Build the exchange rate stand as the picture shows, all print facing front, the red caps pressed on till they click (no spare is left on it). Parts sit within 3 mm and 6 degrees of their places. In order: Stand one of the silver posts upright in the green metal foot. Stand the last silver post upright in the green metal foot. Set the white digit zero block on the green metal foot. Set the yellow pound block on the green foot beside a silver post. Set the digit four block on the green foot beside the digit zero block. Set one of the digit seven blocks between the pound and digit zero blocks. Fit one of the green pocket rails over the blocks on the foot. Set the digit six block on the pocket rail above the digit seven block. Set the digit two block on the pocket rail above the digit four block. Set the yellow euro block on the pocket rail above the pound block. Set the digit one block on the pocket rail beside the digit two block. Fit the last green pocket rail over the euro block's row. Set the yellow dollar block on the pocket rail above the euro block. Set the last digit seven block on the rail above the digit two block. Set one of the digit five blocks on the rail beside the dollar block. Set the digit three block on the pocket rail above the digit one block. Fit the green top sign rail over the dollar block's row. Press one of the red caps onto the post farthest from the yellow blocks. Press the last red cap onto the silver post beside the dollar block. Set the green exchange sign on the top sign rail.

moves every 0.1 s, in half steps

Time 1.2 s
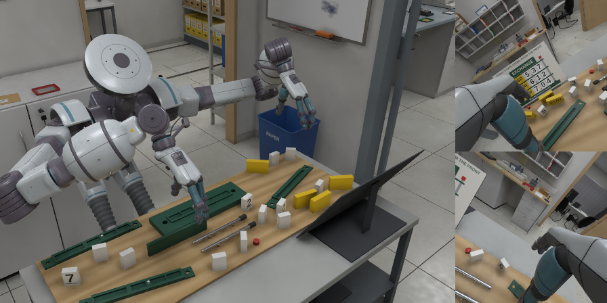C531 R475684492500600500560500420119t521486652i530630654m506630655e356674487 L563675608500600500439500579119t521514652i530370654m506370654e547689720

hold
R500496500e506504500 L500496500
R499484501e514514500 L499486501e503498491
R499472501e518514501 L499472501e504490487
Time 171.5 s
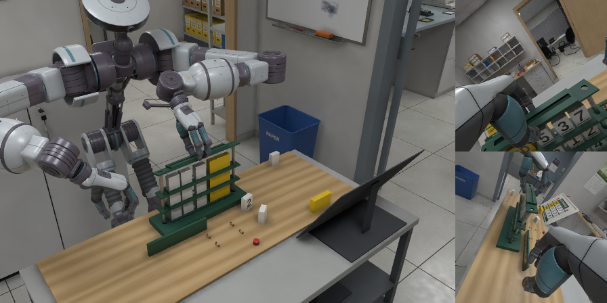C531 R420700503500600500596500530032t521532653i529584655m505584654e294641536 L478682557518596480442527577035t521471653i530416654m506416655e547642655

L506506492531500526500e498496499
L506508492529500524500e496500495
L504508495519500514500e498502496
L501500498508500506500
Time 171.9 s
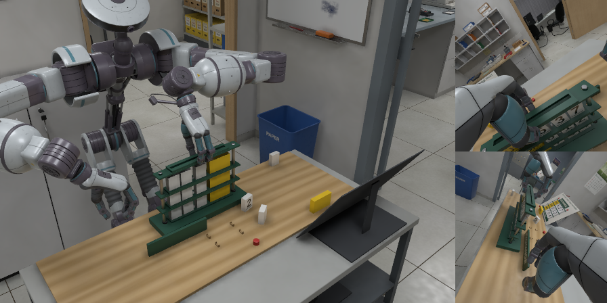C531 R420700503500600500596500530032t521532653i529584655m505584654e294641536 L478684556503600499439502580035t521471653i530416654m506416655e547642655

hold
hold
hold
R526504502500502500500 L500516500
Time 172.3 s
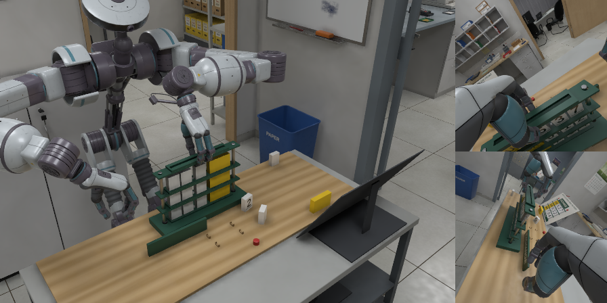C531 R420700503500600500596500530032t521532653i529584655m505584654e294640536 L478684556502600500440502580035t521471653i530416654m506416655e547642655

R554508505500506500500 L498532499500502500500t501488498i500507498m500505498
R589514511500508500500 L500530500t500496500i500502500m500502500
R613518512500510500500e583492462 Lt500501500i500499500m500499500
R626520515500512500500e600486460
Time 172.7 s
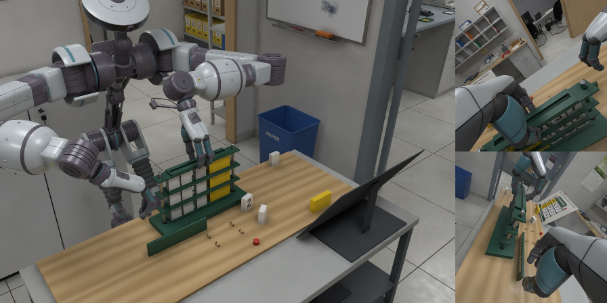C531 R432702504500600501597500526032t521532653i529584655m505584654e306640530 L478688556503600500440502580036t521472653i530415654m506416655e547644655

R629522514498512499500e605488463 L503498500t500499500i500501500
R631522515498512499500e610494467 L506478499499498502500t500499500i500501500
R631526515498512499500e613494472 L515458496499494502500t500498500i500501500m500501500e500478503
R632524517498514499500e614494478 L552452494501480506500t501492499i500503499m500503499e507474518
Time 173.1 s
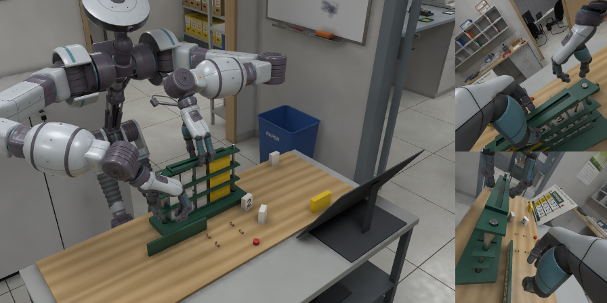C531 R462707507499600501599501516032t521532653i529584655m505584654e328638523 L479685556502600500439501579038t521473653i530415655m506415655e547643655

R634522515497514498500e616492485 L592460494501466508500t501486497i500507498m500505498e512480531
R631528515498512499500e620498490 L621488505501460508500t501484497i500509498m500505499e520500550
R634530515498512499500e621500495 L629506514501462506500t499503501i500498501m500498501e521508558
R632530514497512498500e623502502 L630520520500466503500t499508502e522514564
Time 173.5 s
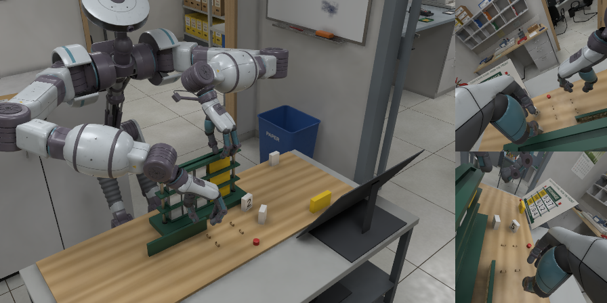C531 R488712510499600501600501508032t521532653i529584655m505584654e353637521 L500681556497600501421497562019t522460651i530422653m506419654e550641664

R631530515497512498500e624506508 L626526525500468503500e519516564
R625528513498512499500e621508515 L622534527500470500500e519520564
R599522511500510497500e596508515 L600530523500478500500e513516550
R554512505e548506509 L553516512
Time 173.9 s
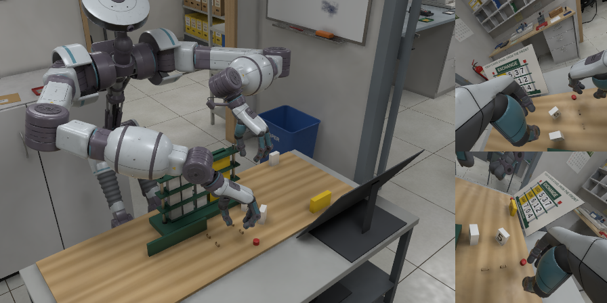C531 R513718513499600501600501500032t521532653i529584655m505584654e377639523 L525687561495600500411495544032t521468653i530416655m506416655e554645677

hold
L491496498500500497500
hold
hold
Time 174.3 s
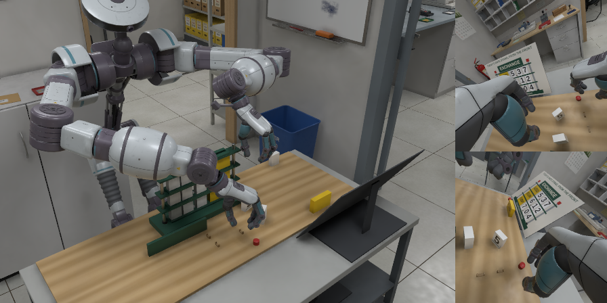C531 R514718513500600501600500499032t521532653i529584655m505584654e378639524 L526687562495600500410496543032t521469653i530416655m506416655e554645677

hold
R525502504500502500500 L529510504500492500500
R546504505500504500500 L556518509500484500500
R560524507499506502500 L588530516500474500500
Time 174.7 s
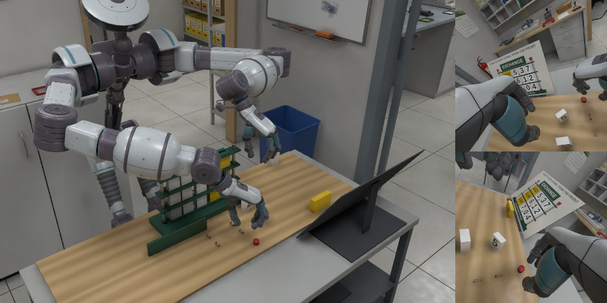C531 R517718513501600501600499499032t521532653i529584655m505584654e383640525 L529688562496600500408496540032t521469653i530416655m506416655e555646679

R558544509499506502500 L613538519498468499500e506512529
R538554506e543520512 L629544521500464497500e504512528
R514546501498502499500 L629544521500464497500e503514522
R498528496 L626544522501464496500e502516514
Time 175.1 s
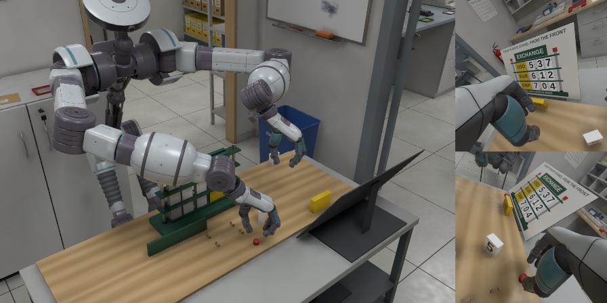C531 R527728514499600500600501495032t521532653i529584655m505584654e392644527 L556697567496600499401496516032t521469653i530416655m506416655e556649684

R497514500 L626544522501462496500e501516508
L629546521501462496500e499520502
L632550521500462497500e498518493
L629554521500464497500e497516488
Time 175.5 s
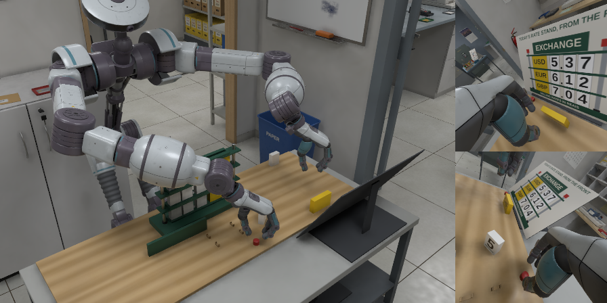C531 R526729514500600500600500495032t521532653i529584655m505584654e392645527 L581706571497600499401497490032t521469653i530416655m506416655e555652685

L627554520501464496500e495518476
L623550519501464496500e493520470
L617550517501466496500e491520458
L605552516501470496500e489520454
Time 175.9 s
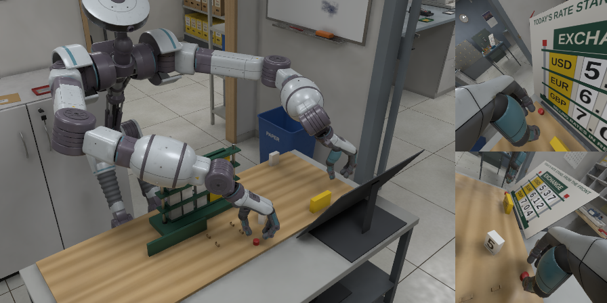C531 R526730514500600500600500495032t521532653i529584655m505584654e392645527 L607717575498600500406498465032t521469653i530416655m506416655e554656678

L588554513501476496500
L552554507500484497500
L520552503
L504534498
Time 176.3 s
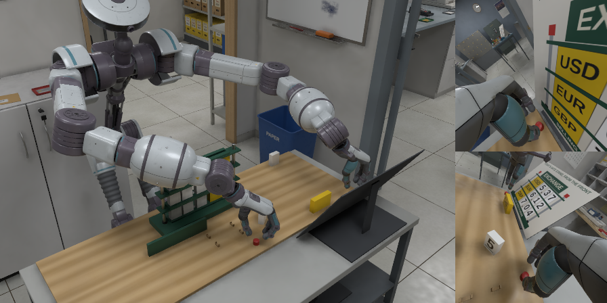C531 R526730514500600500600500495032t521532653i529584655m505584654e392645527 L619728577499600500411499454032t521469653i530416655m506416655e552661672

L498516499
hold
L498502499
hold
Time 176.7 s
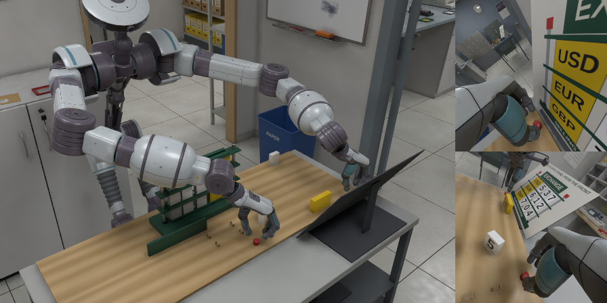C531 R526730514500600500600500495032t521532653i529584655m505584654e392645527 L619730577500600500411500454032t521469653i530416655m506416655e552662672

hold
hold
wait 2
R498500499
L498498499
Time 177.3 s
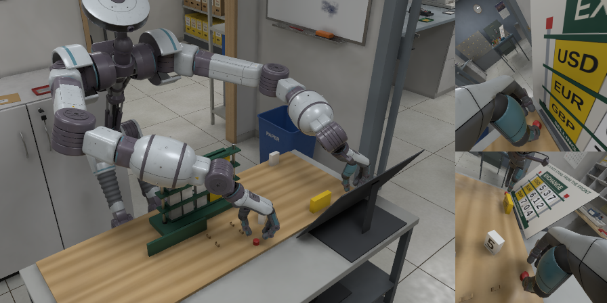C531 R526730514500600500600500495032t521532653i529584655m505584654e392645527 L619730577500600500411500454032t521469653i530416655m506416655e552662672

hold
hold
hold
R500516500
R501532498
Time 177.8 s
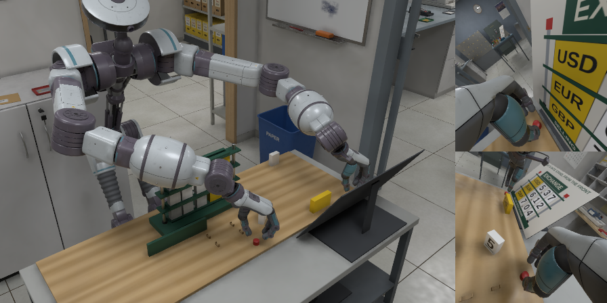C531 R526730514500600500600500495032t521532653i529584655m505584654e392646527 L619730577500600500411500454032t521469653i530416655m506416655e552662672

R501540498
R501532498t500501500i500498500m500499500
R501520498500500500500t500505500i500495500m500496500
R500512500m500496500
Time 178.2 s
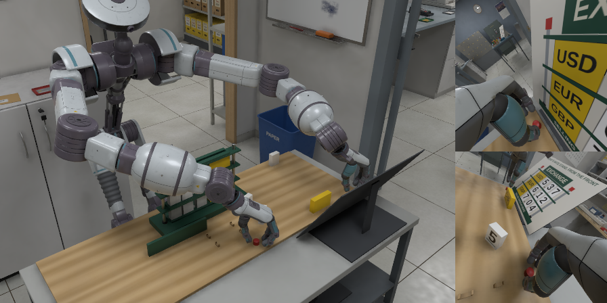C531 R526737514500600500600500495028t521533653i529582655m505583654e393650528 L619730577500600500411500454032t521469653i530416655m506416655e552662672

Rt500504500i500495500m500496500 L500500500
Rt500504500i500495500m500496500
Rt500504500i500495500m500496500
Rt500504500i500495500m500496500
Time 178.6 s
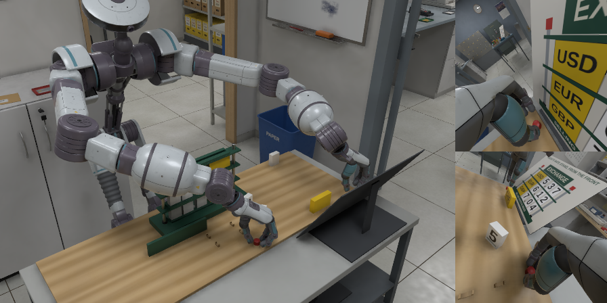C531 R526738514500600500600500495018t521538653i529576655m505578654e393650528 L619730577500600500411500454032t521469653i530416655m506416655e552662672

Rt500505500i500495500m500495500
Rt500499500i501500500m500495500
Ri500500499m500495500
Rt500499499m500495500
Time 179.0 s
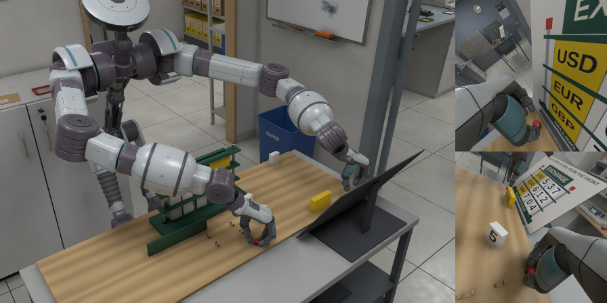C531 R526737514500600500600500495015t521538654i530575655m505573654e393650528 L619730577500600500411500454032t521469653i530416655m506416655e552662672

Rt500502500i500498500m501500500
R500498500t501509498i500494499m500500499
R498478499t501514497i500492498m500499499
R497454500t501514496i500492497m500496498e492472497
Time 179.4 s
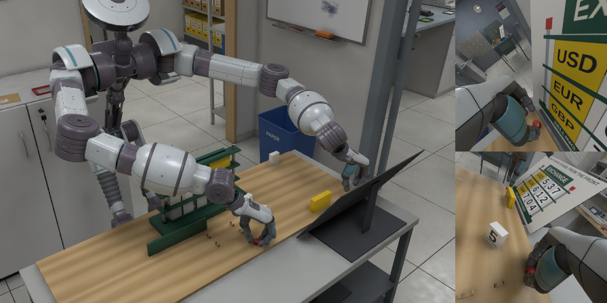C531 R526737514500600500600500495013t522540653i530574655m506572654e393650528 L619730577500600500411500454032t521469653i530416655m506416655e552662672

R488430503500498497500i500491497e474460491
R471420508499494494500t501511497i499492497e454456485
R436420515500488490500t501510497e411462476
R407420521499484484500t501512497i499491497e376466472
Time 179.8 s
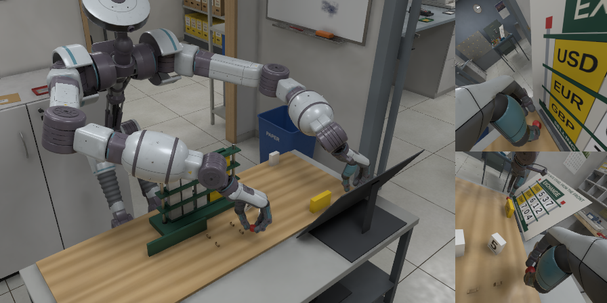C531 R523724515502600499600498498011t521541653i530574655m506571654e383641525 L619731577499600500411499454032t521469653i530416655m506416655e552662672

R389424525500482483500t502514496i500490497m501495498e356478475
R386424525500482483500t502516495i500489496
R389424525502484484500
R390422523505484484500m500495498
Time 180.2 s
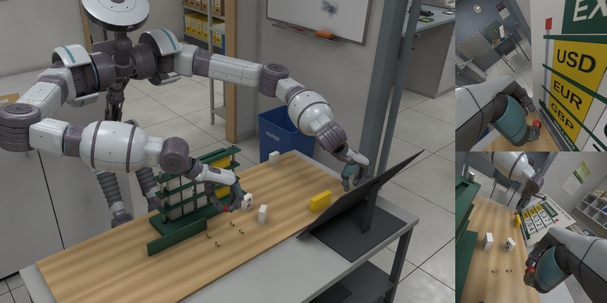C531 R499706520516599499598484511011t521541653i530573654m506571654e353638521 L618730577500600500411500454032t521469653i530416655m506416655e552662672

R390424523506484485500e364506508
R389424522506484485500
R389424522506484482500
R388428523509484482500
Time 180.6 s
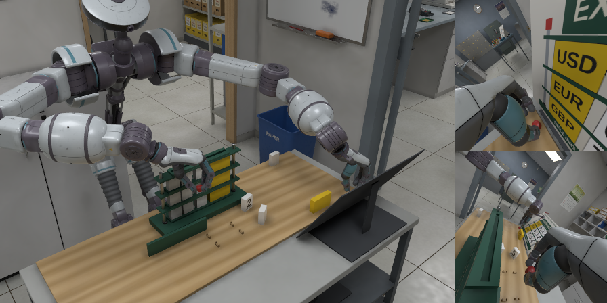C531 R477690526528596503594472521010t521541653i530573654m506571654e326640524 L619730577500600500411499454032t521469653i530416655m506416655e552662672

R386430522509482482500e379528535
R389432522510482480500e382526541
R393442523511480478500e392528544
R404454521513482480500
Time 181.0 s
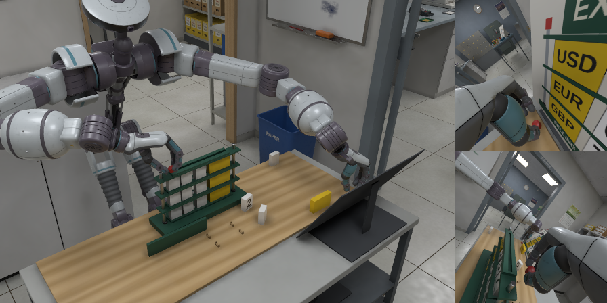C531 R456676531541590512585457530010t521541653i530573654m506571654e302645532 L619730577500600500411500454032t521469653i530416655m506416655e552662672

R432488514510486487500
R465516506508492493500
R490526503
R500518500
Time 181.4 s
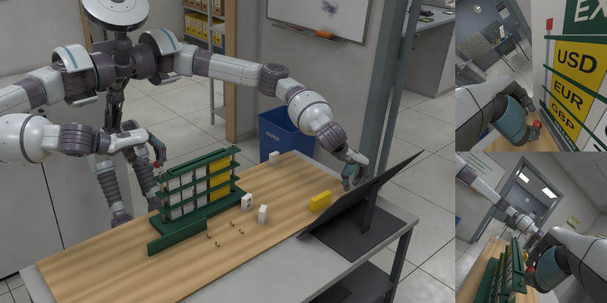C531 R446676533546587518580450533010t521541653i530573654m506571654e293649536 L618730577500600500411500454032t521469653i530416655m506416655e552662672

hold
hold
hold
hold
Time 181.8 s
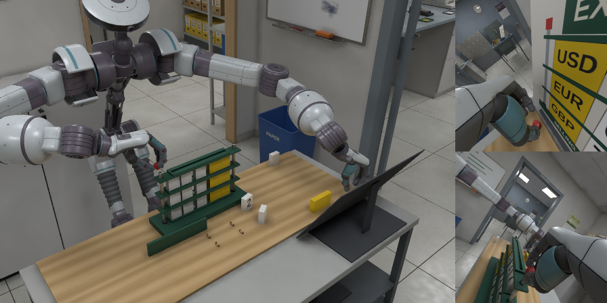C531 R446677533546587519580450533010t521541653i530573654m506571654e293650536 L619730577500600500411500454032t521469653i530416655m506416655e552662672

hold
R501500498
hold
R501506498500500503500 L499508502501500498500
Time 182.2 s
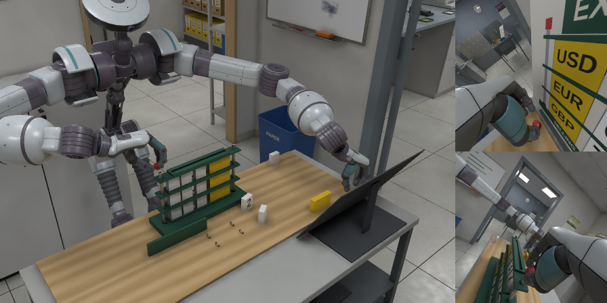C531 R446677533546587519580450533010t521541653i530573654m506571654e293650536 L619730577500600500411500454032t521469653i530416655m506416655e552662672

R502520497500498507500 L498524503503500500500
R504524495498498509500 L498536503
R505518496 L500536500
R504506501 L500526500t500496500i500503500m500504500
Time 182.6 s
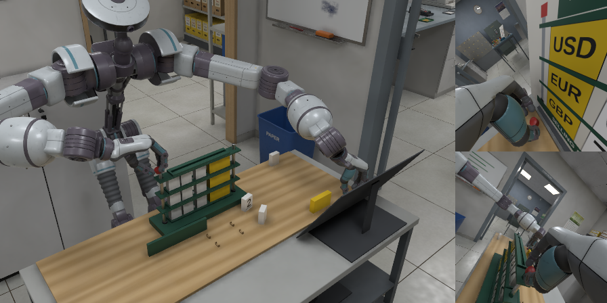C531 R447681532542589519582454534010t521541653i530573654m506571654e295650535 L618736577500600501411500454032t521469653i530416655m506416655e551665671

R505502504 L499516502t500494500i500505500m500505500e500500497
R506502505 Li500505500m500506500
R508502503 Lt500496500i500505500m500506500
R509502504496500512500 L500502500t500496500i500505500m500506500
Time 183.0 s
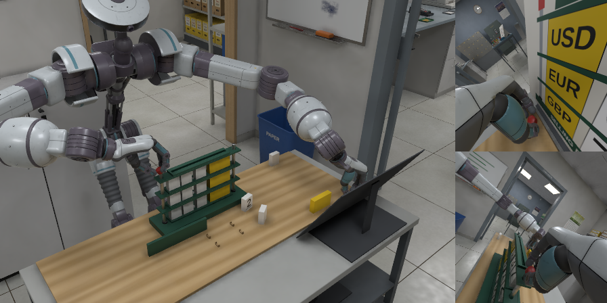C531 R448681533542589519582454534010t521541653i530573654m506571654e296650535 L618738578500600501411500454021t521463653i530422655m506422655e551665671

R514500505487500530500e544460478 Lt500496500i500505500m500506500
R517498508482500544500e564438471 Lt500496500i500505500m500506500
R518498506479500549500e576434469 Lt500501500i500506500m500506500
R514498505480500547500e578438473 Lt500497499i500502499m500501499
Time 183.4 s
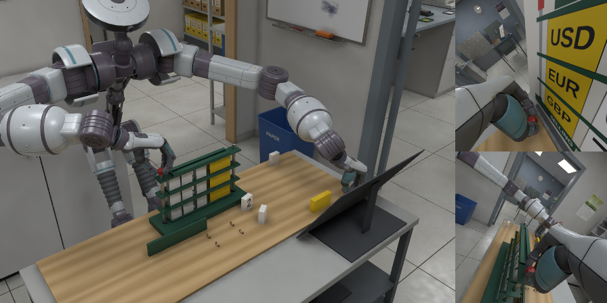C531 R450682534518598510591480537010t521541653i530573654m506571654e307640530 L618738577500600501411500454013t521461654i530427655m506428656e551665671

R509504504482500544500e574444478 Lt501489497i500504498m500502498
R505502504486500532500e555456486 Lt501482495i500507497m500502498
R499504504492500517500t503515496i499488496 Lt501483495i500509497m500505498
R498504503 L500492500t501489497i499507498m501505498
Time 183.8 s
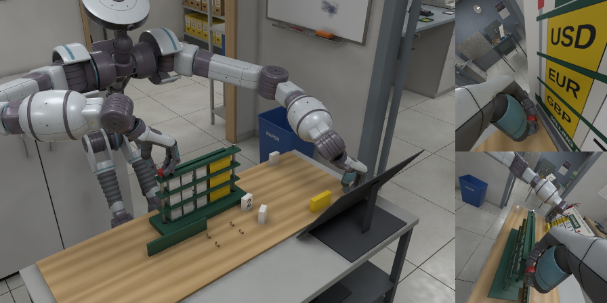C531 R450682534495600501592504538010t522541653i530573654m506571654e318632527 L618738577500600501411500454011t522458653i530427654m505428655e551664670

L500476500
R500500500 L500452500
L500434500
Rt501512496i499490496m500496498 L499434502
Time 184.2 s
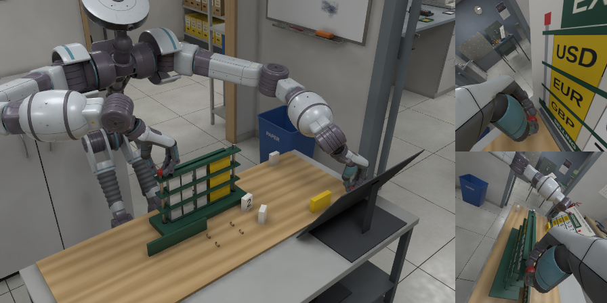C531 R450683534495600501592504538010t522541653i530573654m506571654e318632527 L618732577500600501411500454011t522459653i529427655m506428655e552661672

Rt501510497i499491497m500497499 L500442500
L500462500
hold
hold
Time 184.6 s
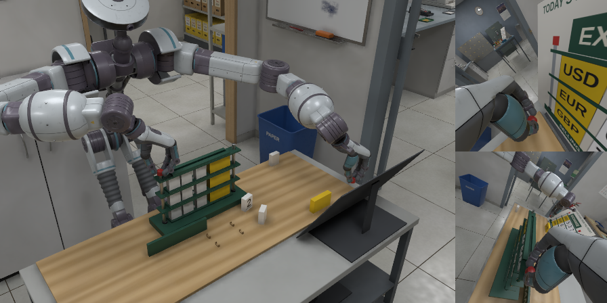C531 R450683535495600501592504538011t522540653i529573654m505571654e318632527 L618722578500600501411500454011t522459653i529427655m506428655e552658672

hold
hold
R500504500t501513496i500490496
R500510500t502521493i500485494m501494497
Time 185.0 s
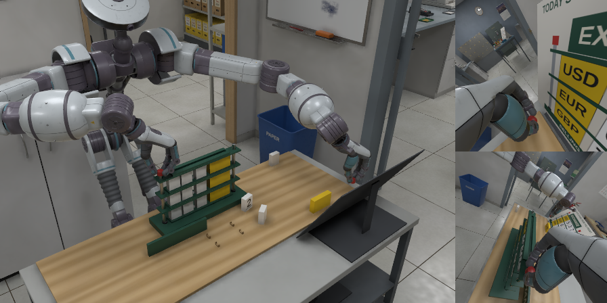C531 R450683534495600501592504538011t522540653i530573654m505571654e318632527 L618722578500600501411500454011t522459653i529427655m506428655e552658672

R500514500t502523492i500484494m501493497
R498516499t503527490i499482493
R498520499t503530489i499480492m500492496
R498522499t504533487i499478491m501491496
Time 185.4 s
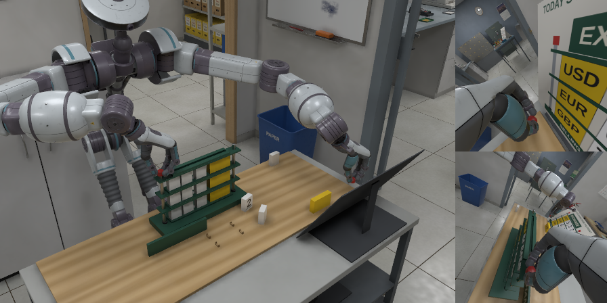C531 R450684535496600500593504538009t522541653i530572654m506570653e318633527 L618722578500600501411500454011t522459653i529427655m506428655e552658672

Rm501491496
Rt504533486
Ri497480492
hold
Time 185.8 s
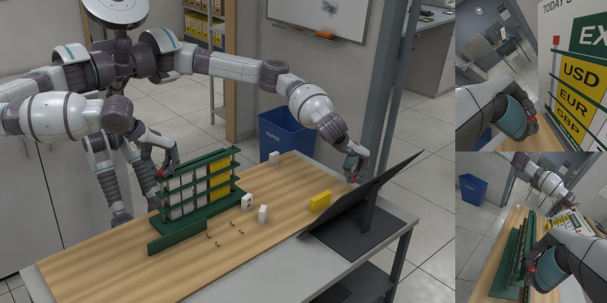C531 R450684535496600500593504538008t522543652i532572654m506570653e318633527 L618722578500600501411500454011t522459653i529427655m506428655e552658672

hold
R498514499
R498508499
R500502500
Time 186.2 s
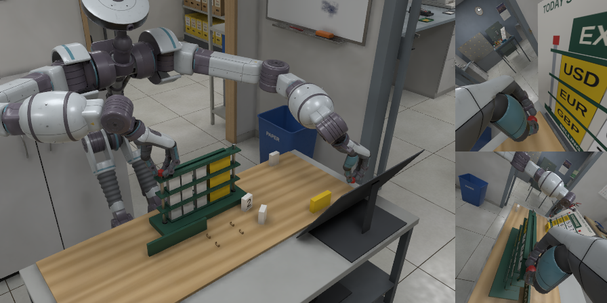C531 R450684535496600500593504538008t522543652i530573654m506571653e318633527 L618722578500600501411500454011t522459653i529427655m506428655e552658672

R501496498
R500492500 Lt500489497m500504498
R500490500 L500498500
R499492502
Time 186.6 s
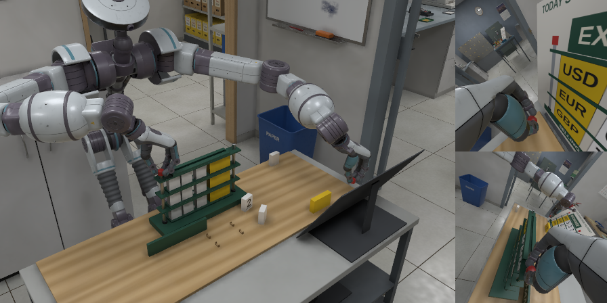C531 R450683534495600501592504538009t522543652i530573655m506571654e318633527 L618722577500600501411500454011t522459653i529427655m506428654e552658672

hold
hold
hold
R501506498499500502500 L480490500502514497500
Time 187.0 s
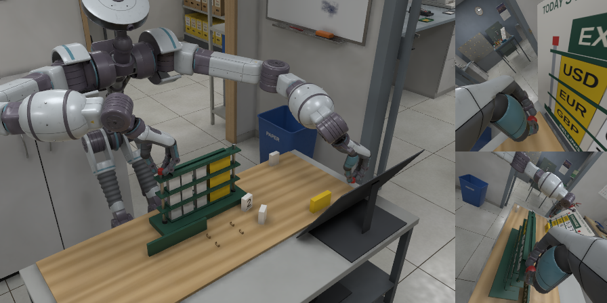C531 R450682534495600501592504538009t522543652i530573655m506571654e318633527 L618722577500600501411500455011t522459653i529427655m506428654e552658672

R500510500t502524491i499483493m501492496 L453478503503528492500
R499508502t501508498i500494498m500497499 L424462505503544490500e521478578
Rt500499500i500501500m500501500e500498500 L400452507504556488500t500488496i500508497e521474593
L386446509502566487500t500486496i500509497m500505498e517474600
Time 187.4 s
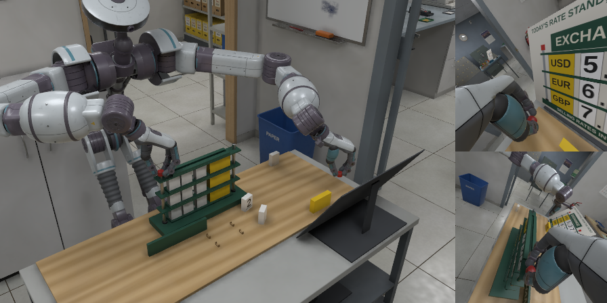C531 R450683535495600500592505538012t522541653i531574655m505572654e318633526 L602714578509600502401510486011t521459653i530428654m506428654e556655686

Ri499501500m500501500 L381444509501568486500t501484495i500510496m500506498e511476598
Rt500500499m500501500 L382448511500568487500e507478595
R501498498t500499500i500501500m500502500 L380448510498570486500e502480594
R502476497498496499500t500495500i500505500m500508500 L382448511497570488500i500508497e498484593
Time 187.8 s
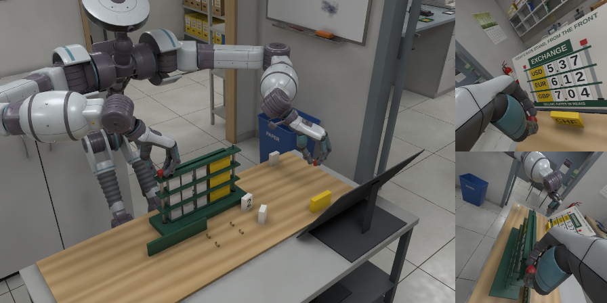C531 R450683534495600500592505538014t522540652i530576655m505573654e318633526 L582704580519598496406520528010t521459653i530429654m505428655e557650705

R507454490496490499500t500498500i500502499m500505500 L382448511494570488500e495486591
R524448471487472498500t500500501m500502500 L383448513492570491500e492488591
R538468449478450499500i500499500 L385452514489570492500e487490588
R544492438476436495500 L387450511488570493500
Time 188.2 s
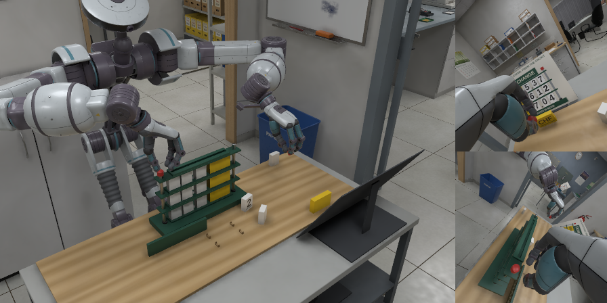C531 R455674527498599489581508559019t522538653i530578654m505577654e325630525 L555691582523595479436531570010t521459653i531429654m505428655e556648723

R540520440478432493500m500499501 L388450509488570493500
R527554448484430491500i499499500 L386456512486570495500
R519566452486430489500e546542489 L386450512484572495500
R511582458491428488500e542546491 L389452512484572498500
